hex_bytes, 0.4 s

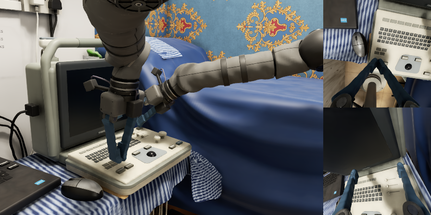R -101 269 840, -75 62 24, 54 36 77, 124. L -93 286 602, -9 99 6, 57 0 82, 0. Camera 1064, 1 26 97, 100 -4 0

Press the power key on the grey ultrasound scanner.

7E3807817800800800000800800800800800800FF9
